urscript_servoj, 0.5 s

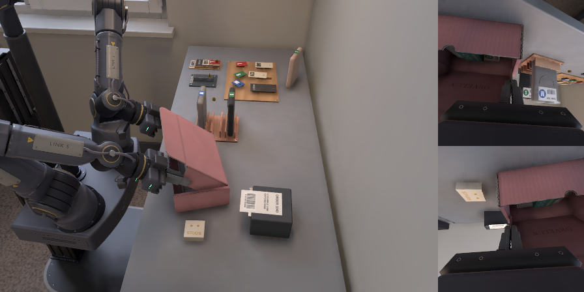R joints 6 -10 23 137 -70 7 58, 414 -127 123, 78 28 -57, -32 95 2, 2. L joints -48 11 18 132 -71 76 123, 339 81 121, 77 28 -57, -36 93 -3, 2. Torso joints 340. Base. Camera 612 -760 876, -11 72 -69, 99 16 0
servoj([0.1034, -0.1811, 0.4097, 2.3882, -1.2237, 0.1300, 1.0152]) # right
rq_move(250) # right
servoj([-0.8394, 0.1863, 0.3149, 2.3093, -1.2346, 1.3247, 2.1418]) # left
rq_move(250) # left
set_torso([0.340])
set_base([0.000, 0.000, 0.0000])

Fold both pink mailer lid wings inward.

servoj([0.0846, -0.1733, 0.3964, 2.3833, -1.1930, 0.1413, 0.9866]) # right
rq_move(220) # right
servoj([-0.8393, 0.1866, 0.3146, 2.3104, -1.2362, 1.3233, 2.1440]) # left
rq_move(248) # left
